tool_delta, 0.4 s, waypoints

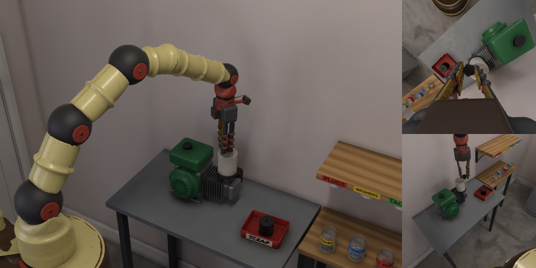R 72 1168 1609, 0 100 -1, -42 1 91, 28. Camera 1483, -1 57 82, 100 1 0

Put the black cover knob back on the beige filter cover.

R466536494499500481490
